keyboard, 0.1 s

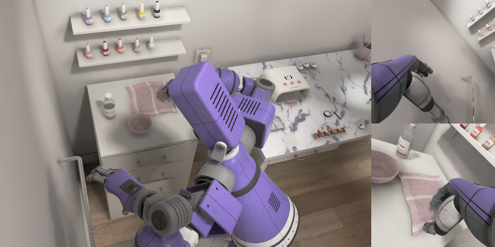R 71 1241 1102, -1 100 1, -88 -2 48, 39, tips 15 20 124, 21 74 125, 4 74 125, -12 75 122. L -98 810 394, -43 89 16, 64 42 -65, 96, tips 15 12 123, 21 -106 124, 4 -106 125, -13 -107 122. Camera 2078, 9 79 61, 99 -11 0

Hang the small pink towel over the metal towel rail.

R> f6
